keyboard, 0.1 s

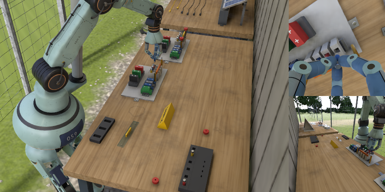R 55 827 1446, 4 100 0, 97 -4 24, 5, tips 0 -9 146, 10 6 146, -9 5 146. Base. Camera 935, 0 60 80, 100 0 0

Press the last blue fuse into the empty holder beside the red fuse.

> f5 x5
